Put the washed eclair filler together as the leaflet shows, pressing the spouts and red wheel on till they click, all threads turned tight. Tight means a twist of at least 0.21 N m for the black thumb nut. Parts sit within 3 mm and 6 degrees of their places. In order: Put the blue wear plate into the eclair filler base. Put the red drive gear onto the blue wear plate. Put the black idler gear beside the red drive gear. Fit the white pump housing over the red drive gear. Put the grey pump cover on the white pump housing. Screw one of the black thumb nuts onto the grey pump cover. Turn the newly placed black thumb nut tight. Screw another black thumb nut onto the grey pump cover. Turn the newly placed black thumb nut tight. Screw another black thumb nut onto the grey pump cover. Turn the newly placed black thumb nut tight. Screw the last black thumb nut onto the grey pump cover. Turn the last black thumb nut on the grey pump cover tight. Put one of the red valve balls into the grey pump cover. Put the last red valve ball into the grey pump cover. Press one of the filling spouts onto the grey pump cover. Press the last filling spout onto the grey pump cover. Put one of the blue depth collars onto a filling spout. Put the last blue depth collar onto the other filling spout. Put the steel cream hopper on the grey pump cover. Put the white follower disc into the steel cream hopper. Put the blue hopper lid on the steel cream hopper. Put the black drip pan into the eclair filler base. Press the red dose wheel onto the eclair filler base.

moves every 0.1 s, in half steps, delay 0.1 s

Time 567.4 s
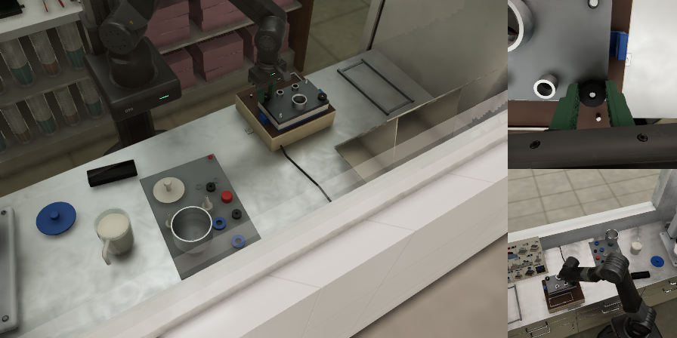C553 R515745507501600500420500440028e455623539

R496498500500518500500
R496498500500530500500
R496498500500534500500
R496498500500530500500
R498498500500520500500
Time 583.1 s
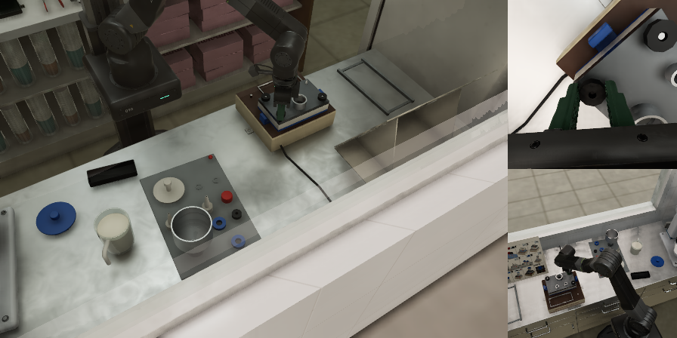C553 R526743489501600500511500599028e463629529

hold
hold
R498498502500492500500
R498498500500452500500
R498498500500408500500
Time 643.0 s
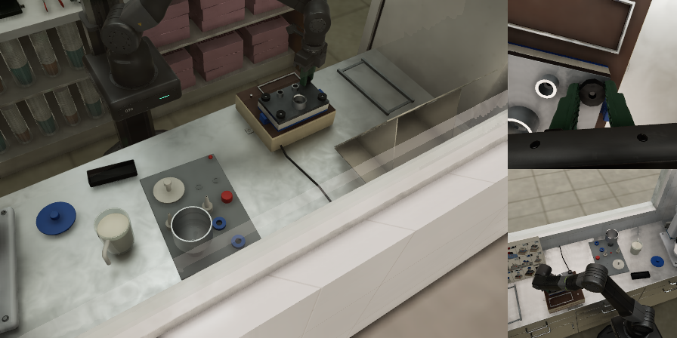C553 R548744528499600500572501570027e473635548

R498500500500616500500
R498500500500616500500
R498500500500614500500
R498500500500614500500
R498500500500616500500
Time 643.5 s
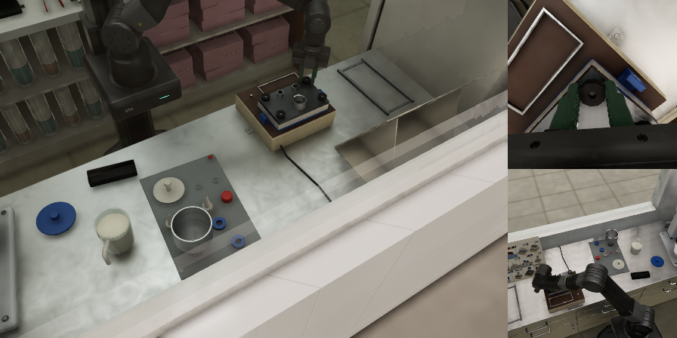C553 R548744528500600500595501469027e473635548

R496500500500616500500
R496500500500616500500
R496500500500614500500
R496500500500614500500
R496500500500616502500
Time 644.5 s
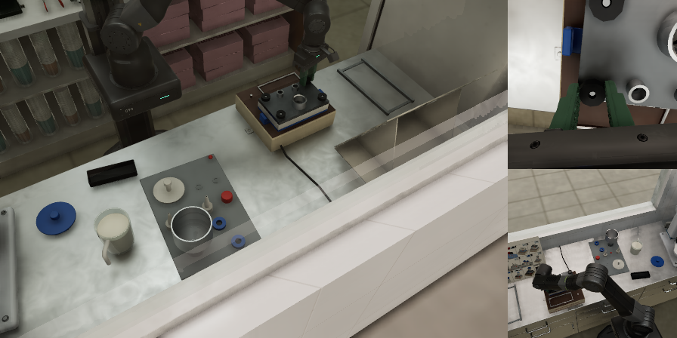C553 R548744528500600500428500430027e473635548

R496500502500616500500
R496500502500616500500
R496500502500614500500
R496500502500614500500
R496500502500616500500
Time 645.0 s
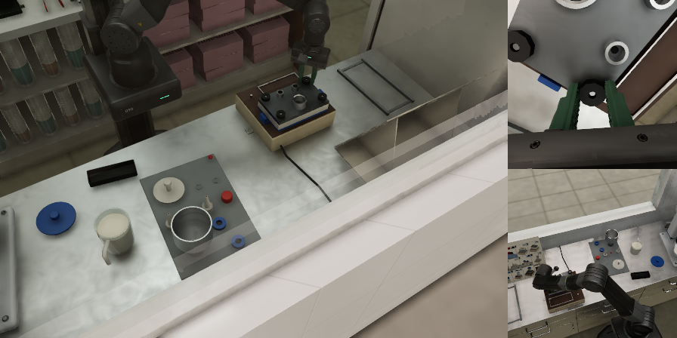C553 R548744528500600500409501542027e473635548

R496500502500616500500
R498500502500606500500
R498500502500566500500
R498500502500524500500
hold
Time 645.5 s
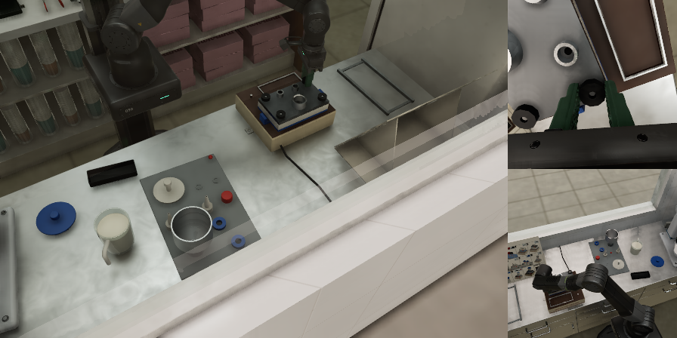C553 R548744528500600499477501597027e473635548

hold
R498500502502500500510
R498500502502500500508
hold
hold
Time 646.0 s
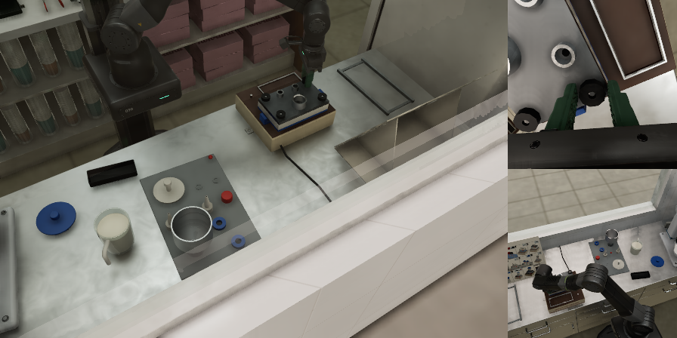C553 R548745528500600500482500598037e473635548

R498496500500492500500
R496496498500452500500
R496498500500408500500
R498498500500388500500
R498498500500384500500
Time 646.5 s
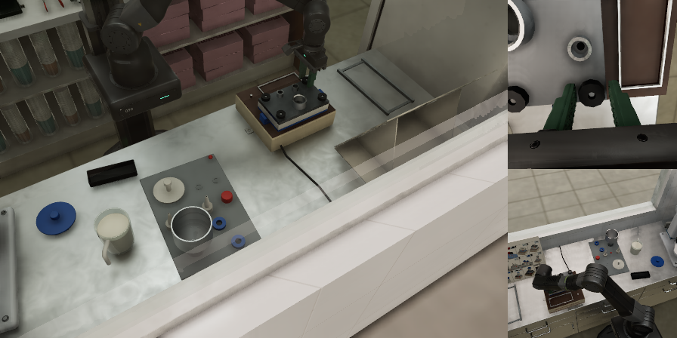C553 R548744528500600500440500580035e473635548

R498498500500384498500
R498498500500386498500
R498498500500386500500
R498500500500384502500
R498500500500384500500
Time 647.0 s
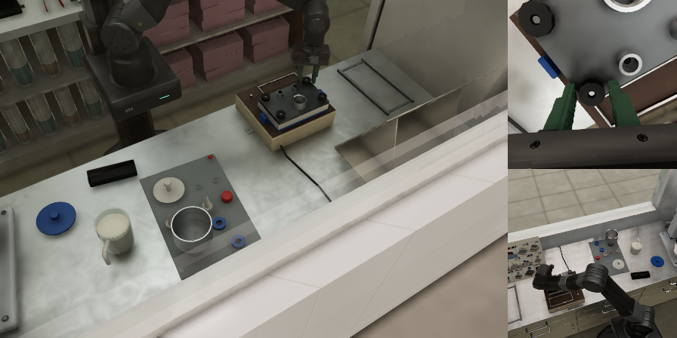C553 R548744528500600500401500483035e473635548

R498498500500386500500
R498496500500386500500
R498498502500384500500
R498498502500384500500
R498498500500384500500
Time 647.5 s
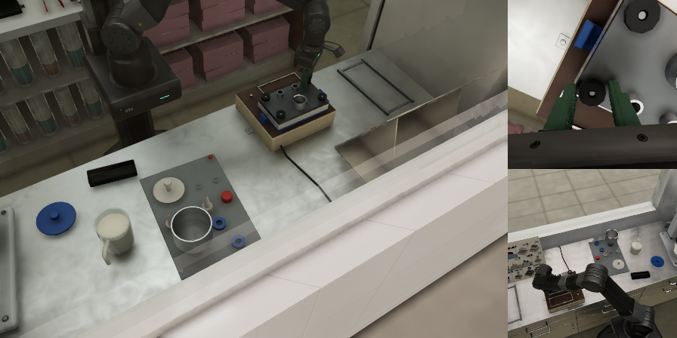C553 R548744528500600500469500405035e473635548

R498498500500386500500
R496500500500386500500
R496498502500384500500
R498498502500384500500
R498498500500386500500
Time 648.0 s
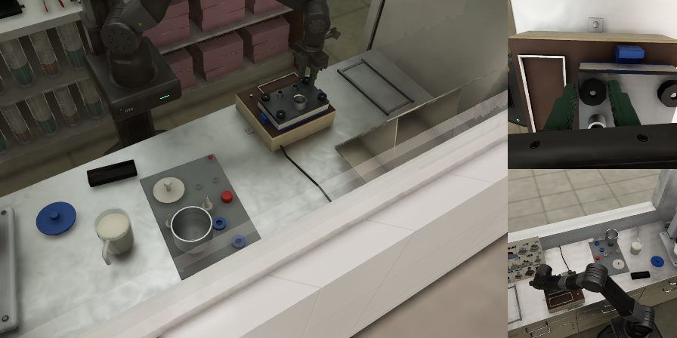C553 R548745528500600500562500421035e473635548

R498498500500386500500
R498498500500384500500
R498498500500384498500
R496498500500386498500
R496498500500386500500
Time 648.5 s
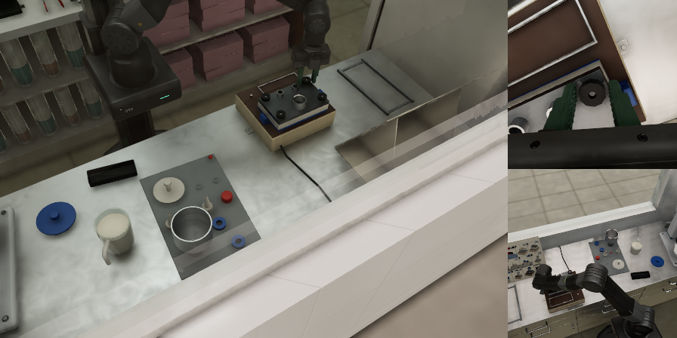C553 R548744528500600500596500528035e473635548

R498498502500384500500
R498500502500392500500
R498498500500434500500
R498498500500476500500
hold
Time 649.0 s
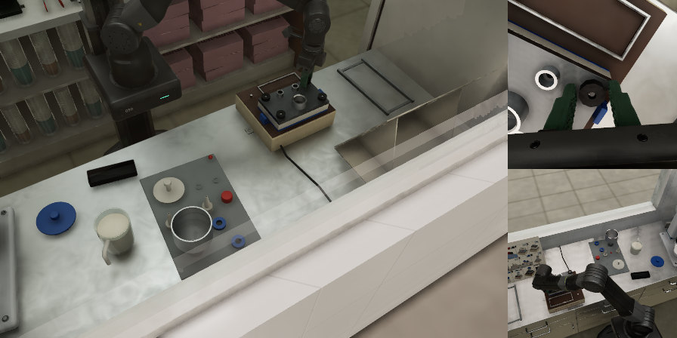C553 R548744528500600500543500590035e473635548

hold
R498498500500502500465
hold
hold
hold
hold
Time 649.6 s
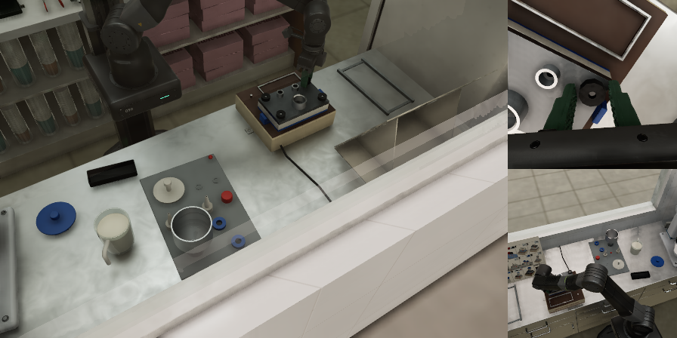C553 R548744528499600500543500590035e474635548

hold
R498498500500508498500
R498498500500548498500
R498498500500590500500
R498498500502610500500
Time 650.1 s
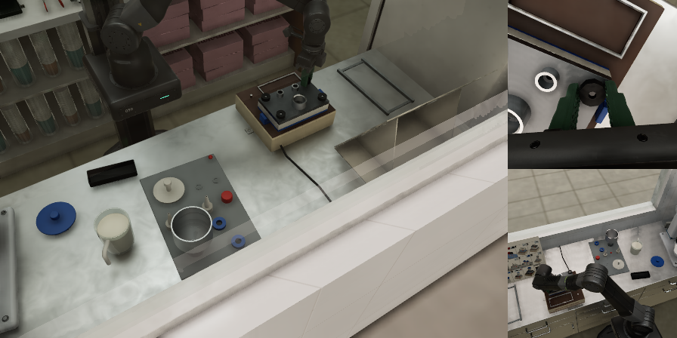C553 R548744528500600500556500583028e473635548

R498498500502614500500
R498498500500616500500
R498498500500616500500
R498498500500614500500
R498498500500614500500
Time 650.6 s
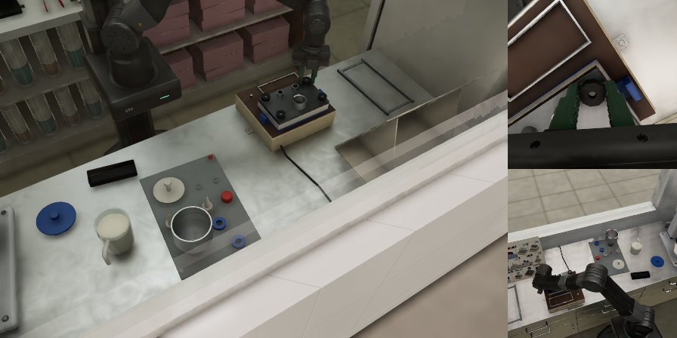C553 R548745528500600501600500491028e473635548

R498498498500614500500
R498498498500614500500
R496498498500616500500
R496498498502616500500
R496498498502614500500
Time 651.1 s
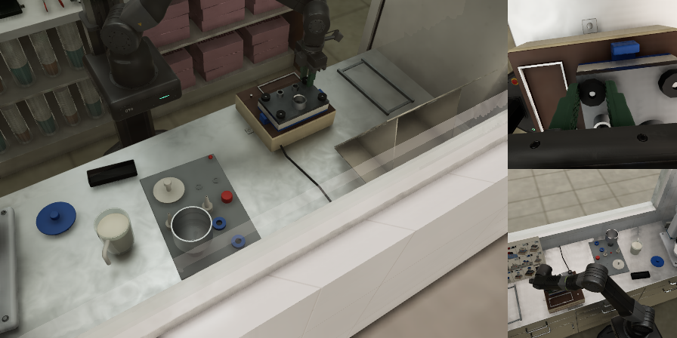C553 R548745528501600500539500408028e473635548

R496498498500614500500
R496498500502616500500
R496498500502616500500
R496498500502614500500
R496498500502614500500
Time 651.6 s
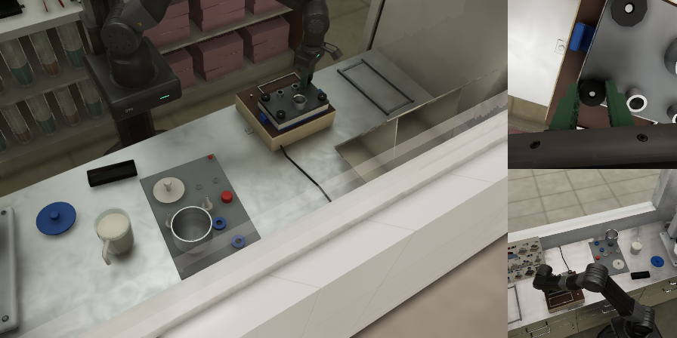C553 R548745528501600500437501423028e473634548

R496498500502616500500
R496498500500612500500
R496498500500592500500
R496498500500570500500
R496498500500560500500
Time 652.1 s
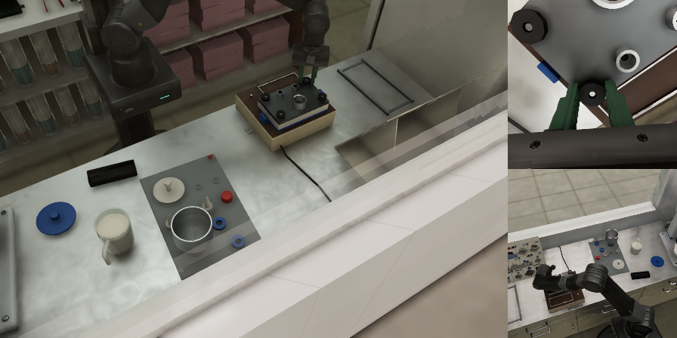C553 R548745528501600500401501513028e473635548

R496498500500558500500
R496498500500558500500
R496498500500554500500
R496498500500534500500
hold
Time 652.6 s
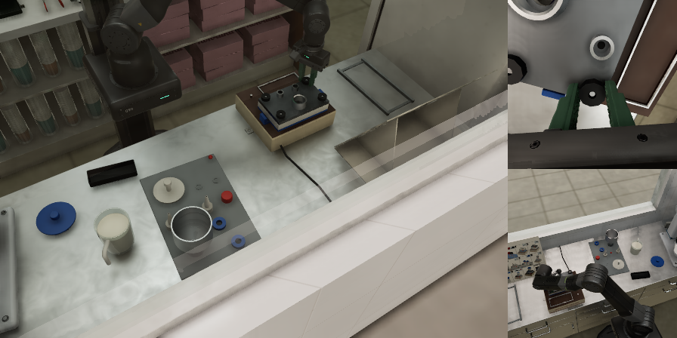C553 R548745528500600499422501562028e473635548

hold
R496498502500510500500
R496498502500518500500
R496498502500514500500
hold
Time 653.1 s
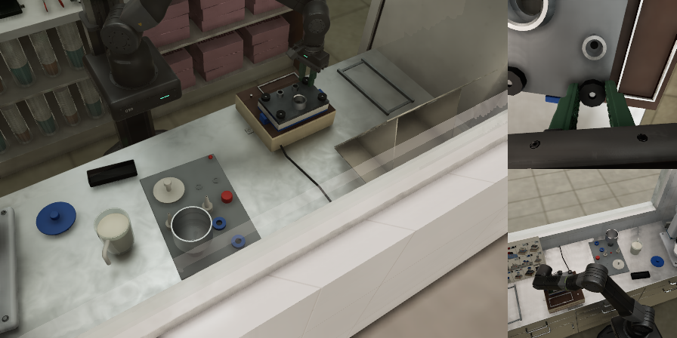C553 R548745528500600499429501571028e473635548

hold
R496498502500510500500
R496498502500518500500
R498498502500514500500
hold
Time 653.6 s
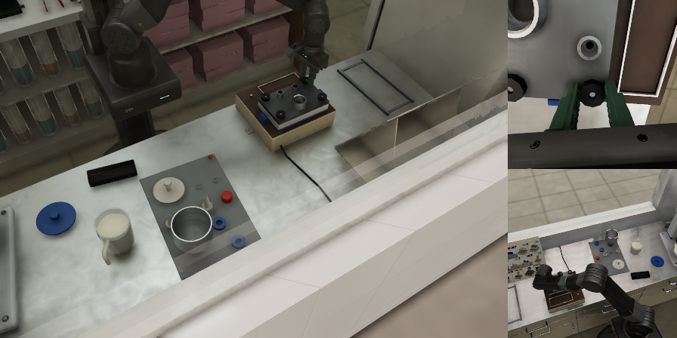C553 R548745528500600499435501576027e473635548

hold
R498498502500508498500
R498498502500518498500
hold
R496498500500504500500
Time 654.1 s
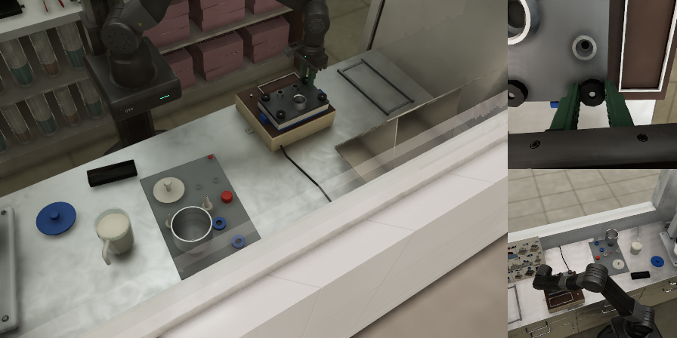C553 R548745528501600499442501581026e473635548

hold
hold
R496498500500502500510
R496498500500502500509
hold
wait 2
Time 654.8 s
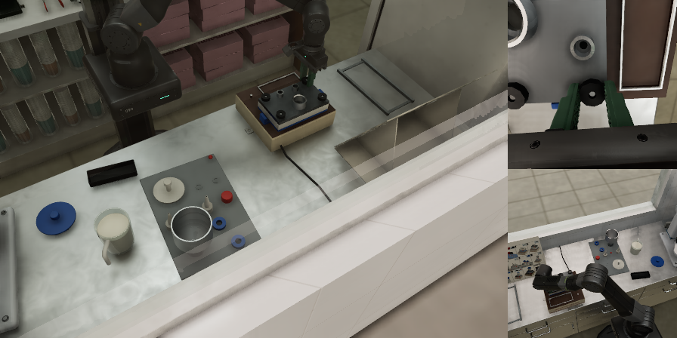C553 R548745528500600499445501583033e473635548

R498498502500500500500
R498498502500478500500
R498498500500438500500
R498498500500410500500
R498498500500400500500
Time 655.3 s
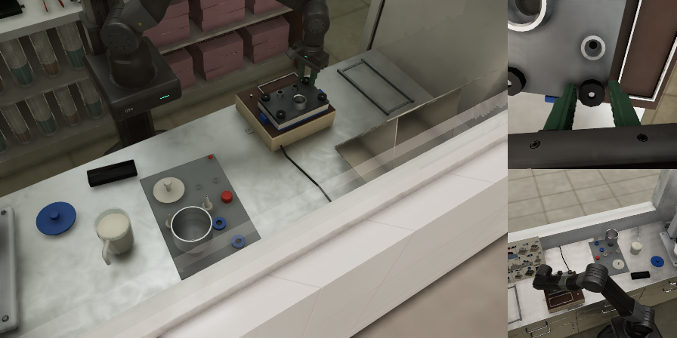C553 R548745528500600500422501563035e473635548

R498500500500400500500
R498498500500400500500
R498498500500400500500
R498498500500400500500
R498498500500400500500
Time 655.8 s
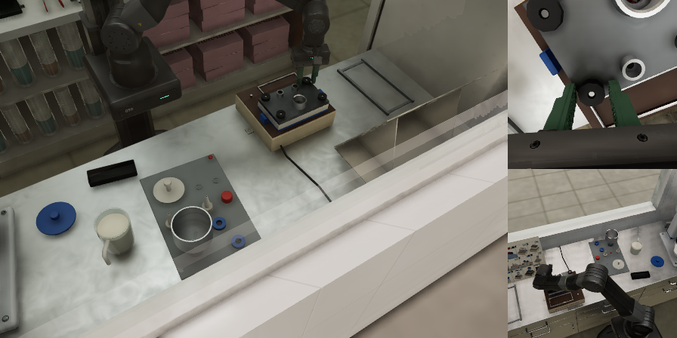C553 R548745528500600500403500474035e473635548

R498498500500402500500
R498498502500424500500
R498498502500462500500
hold
hold
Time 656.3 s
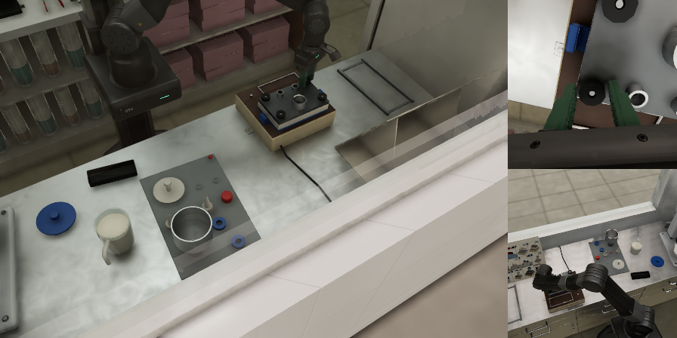C553 R548745528500600500438500422035e473635548

R498500500500502500465
hold
hold
hold
hold
hold
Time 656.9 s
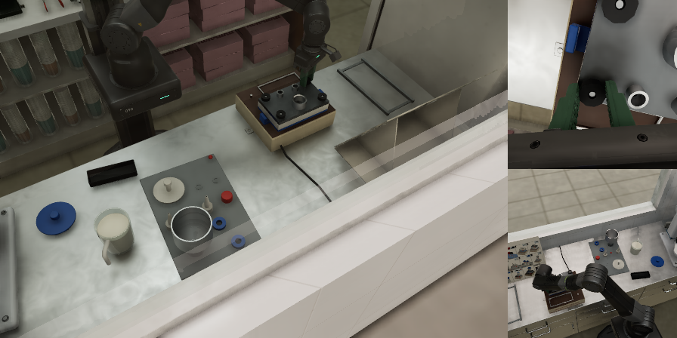C553 R548745528500600500437500422028e473635548

R496496500500502500500
R496496500500512500500
R496496500500526500500
R498496500500534498500
R498498500500534498500
R498498500500532500500
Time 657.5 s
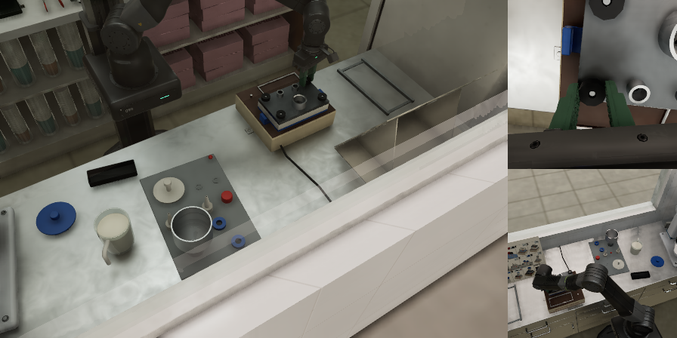C553 R548745528500600500426501433028e473635548

R496498500500532500500
R496498500500532500500
R496498500500532500500
R496498500500534500500
R496498500500532500500
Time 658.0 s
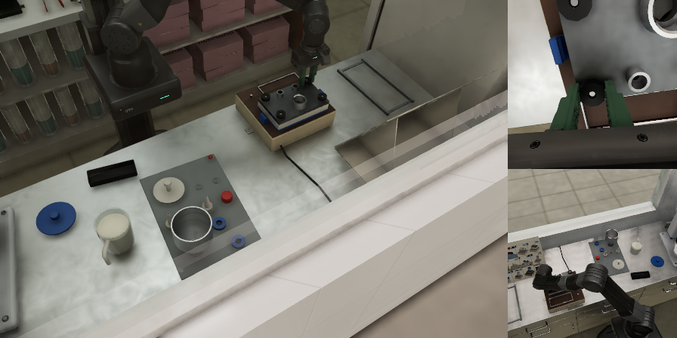C553 R548745528501600500410501457026e473635548

R496498500500526500500
R498498500500518500500
R498498500500500500500
hold
hold
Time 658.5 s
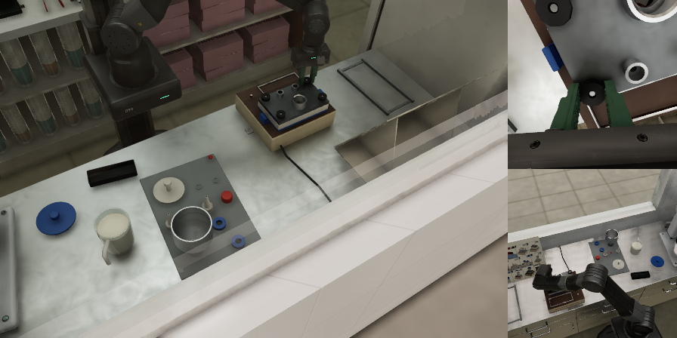C553 R548745528500600500404500473026e473635548

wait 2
R498498500500500500500
R498498500500508500500
R498498500500516500500
R498498500500514500500
R498498500500494500500
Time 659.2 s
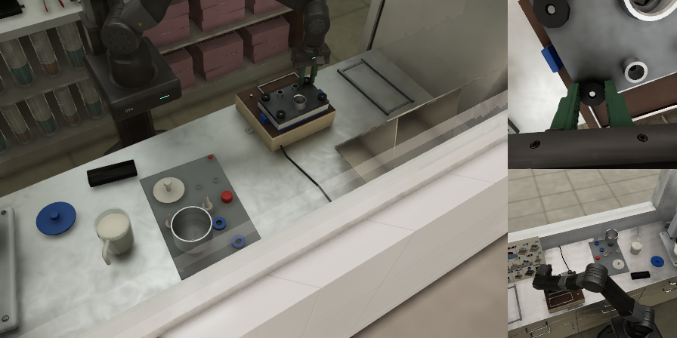C553 R548745528500600500403500477026e473635548

hold
hold
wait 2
R498498500500498500510
R498498500500498500509
hold
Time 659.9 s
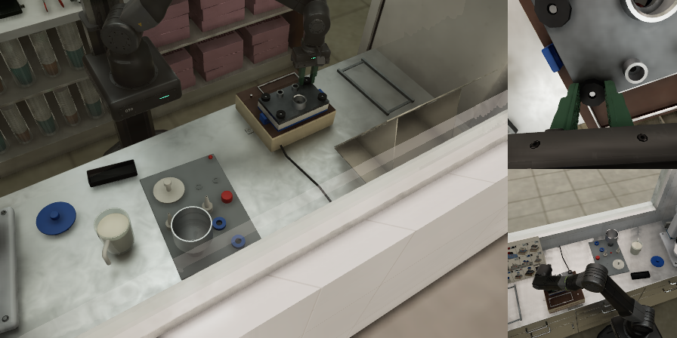C553 R548745528500600500403500475026e473635548

hold
R496486502
R496462502
R492444497
R483434489
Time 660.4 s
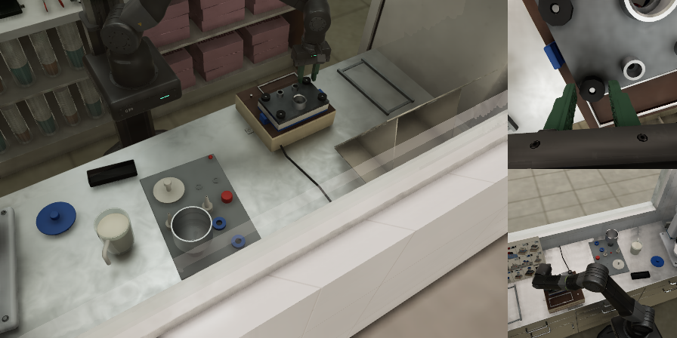C553 R548741528500600500403500474035e472634548

R462442469
R432458447
R411476429
R401490423
R400500420
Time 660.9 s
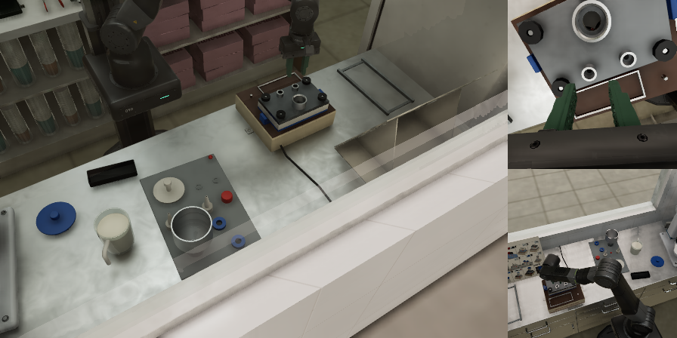C553 R535729517500600500403500474035e459624544

R402506421
R402512421
R401518423
R401524423
R401528423
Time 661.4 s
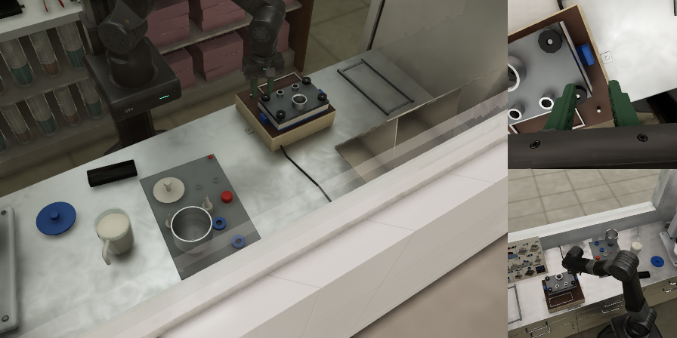C553 R509731495500600501403501474035e445618536

R403536423
R407542425
R413552429
R420564436
R438568449
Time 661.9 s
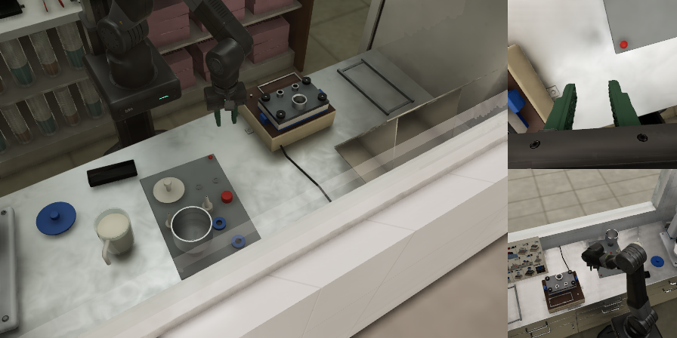C553 R483742475500600501403501474035e440618525

R462566469
R481548487
hold
R498502502
hold
